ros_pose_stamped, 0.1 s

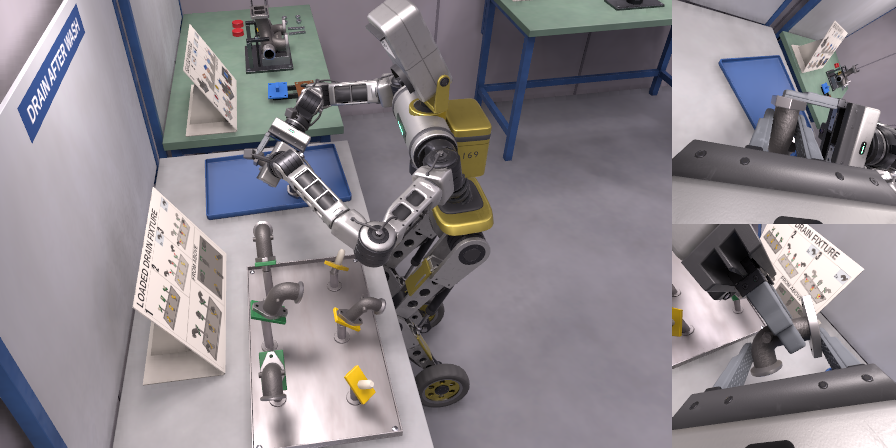R 481 45 245, 58 62 -53, 81 -39 43, 86. L 493 51 256, 29 -82 -50, -58 -56 59, 29. Base. Camera 435 1419 1176, -7 -76 -64, -99 12 -3
right_pose: {position: {x: 0.4808, y: 0.0448, z: 0.2449}, orientation: {x: -0.682, y: -0.546, z: -0.481, w: 0.072}}
right_gripper: {position: 0.0856}
left_pose: {position: {x: 0.4934, y: 0.0513, z: 0.2561}, orientation: {x: 0.841, y: -0.207, z: 0.273, w: 0.419}}
left_gripper: {position: 0.0287}
base: {forward: 0.0000, left: 0.0000, turn_left: 0.000}

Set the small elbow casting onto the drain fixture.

right_pose: {position: {x: 0.4808, y: 0.0448, z: 0.2449}, orientation: {x: -0.682, y: -0.546, z: -0.482, w: 0.072}}
right_gripper: {position: 0.1016}
left_pose: {position: {x: 0.4931, y: 0.0514, z: 0.2567}, orientation: {x: 0.840, y: -0.207, z: 0.274, w: 0.420}}
left_gripper: {position: 0.0187}
